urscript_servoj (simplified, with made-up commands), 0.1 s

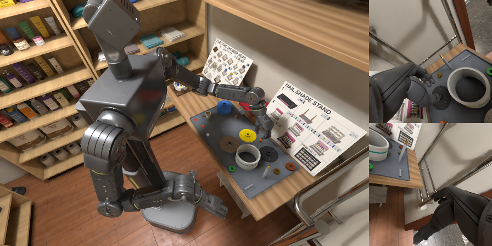R joints -17 18 -9 131 3 -75 19, 381 -199 138, 0 0 -100, 100 0 0, 81, tips 13 -10 103, 18 89 104, 3 90 105, -11 90 102, -24 88 86. L joints 28 30 -25 91 51 -70 -19, 553 177 175, -2 -2 -100, -74 67 0, 24, tips 12 -21 104, 20 -57 105, 6 -58 105, -8 -34 56, -18 -33 50. Torso joints 930. Base. Camera 415 -419 925, -26 60 -75, 96 27 -11
right: servoj([-0.2919, 0.3131, -0.1606, 2.2830, 0.0514, -1.3089, 0.3330])
right: rq_move(0)
right: set_thumb([0.013, -0.010, 0.103])
right: set_index([0.018, 0.089, 0.104])
right: set_middle([0.003, 0.090, 0.105])
right: set_ring([-0.011, 0.090, 0.102])
right: set_little([-0.024, 0.088, 0.086])
left: servoj([0.4856, 0.5191, -0.4439, 1.5963, 0.8908, -1.2228, -0.3229])
left: rq_move(180)
left: set_thumb([0.012, -0.021, 0.104])
left: set_index([0.020, -0.057, 0.105])
left: set_middle([0.006, -0.058, 0.105])
left: set_ring([-0.008, -0.034, 0.056])
left: set_little([-0.018, -0.033, 0.050])
set_torso([0.930])
set_base([0.000, 0.000, 0.0000])

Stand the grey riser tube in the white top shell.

right: servoj([-0.2930, 0.3135, -0.1597, 2.2833, 0.0533, -1.3080, 0.3329])
left: servoj([0.6287, 0.3290, -0.5671, 1.4034, 0.8231, -1.1911, -0.3790])
left: set_thumb([0.013, -0.021, 0.104])
left: set_little([-0.017, -0.033, 0.049])
set_base([0.000, 0.000, -0.0003])
